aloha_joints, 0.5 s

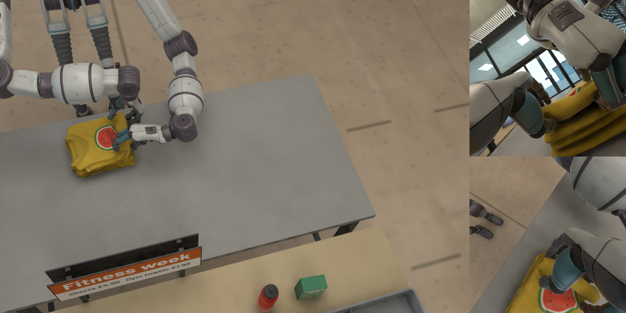R joints 99 11 -85 92 73 -97 -11, 616 97 100, 1 -66 -75, 0 75 -66, 42, tips 22 27 153, 30 90 155, 6 87 154. L joints 59 26 -22 76 112 -79 -77, 748 92 100, -1 -69 -72, 0 72 -69, 38, tips 21 -29 152, 30 -89 155, 6 -86 155. Torso joints 462. Base. Camera 1785 104 1795, -46 20 -87, 28 96 7
[1.037, 0.455, -0.391, 1.324, 1.963, -1.386, -1.337, 0.32, 0.021, -0.029, 0.152, 0.030, -0.089, 0.155, 0.006, -0.086, 0.155, 1.723, 0.197, -1.479, 1.606, 1.277, -1.691, -0.189, 0.35, 0.022, 0.027, 0.153, 0.030, 0.090, 0.155, 0.006, 0.087, 0.154, 0.462, 0.000, 0.000, 0.000]

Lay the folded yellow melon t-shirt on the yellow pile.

[1.038, 0.451, -0.392, 1.335, 1.958, -1.379, -1.324, 0.42, 0.021, -0.022, 0.154, 0.030, -0.093, 0.154, 0.006, -0.093, 0.154, 1.727, 0.208, -1.474, 1.618, 1.283, -1.698, -0.190, 0.40, 0.022, 0.023, 0.153, 0.030, 0.091, 0.154, 0.006, 0.093, 0.154, 0.462, 0.000, 0.000, 0.000]
